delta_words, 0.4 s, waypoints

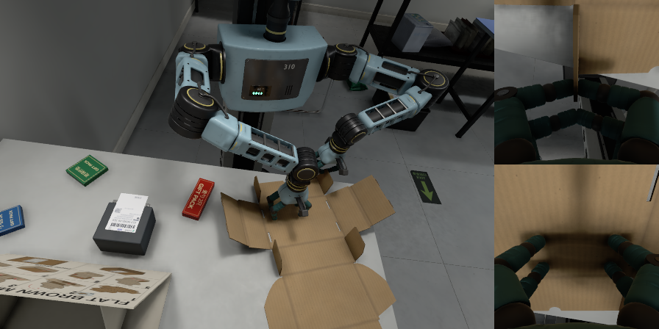R 207 755 480, 0 100 -1, -98 0 -22, 69, tips 19 -42 129, 19 43 129, -19 43 129, -19 -43 129. L 334 731 637, -9 99 12, -97 -7 -22, 0, tips 19 6 107, 19 -7 107, -19 -5 106, -19 5 106. Base. Camera 770, 8 75 66, 99 -11 0

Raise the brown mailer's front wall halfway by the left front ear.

R left 1 down 12 tipaway 0 close 3t500500501i500497501m500498502r500500501 L right 5 up 20 near 25 tipnear 1t500487490i500519482m500517483r500483483 B500500500
